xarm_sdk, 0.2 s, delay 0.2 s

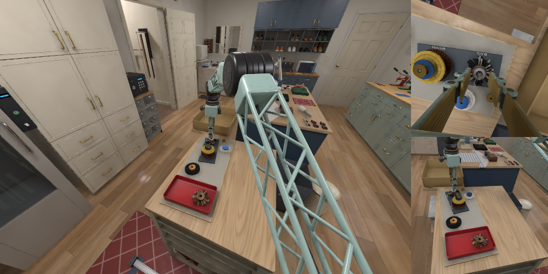R 888 524 123, 0 0 -100, 98 18 0, 46. Camera 61 243 719, 75 30 -59, 37 -93 0
arm.set_servo_cartesian([888.4, 524.4, 123.0, -179.9, 0.1, 100.6])
arm.set_gripper_position(222)

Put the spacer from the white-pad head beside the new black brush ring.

arm.set_servo_cartesian([888.5, 524.2, 87.1, -180.2, 0.0, 100.6])
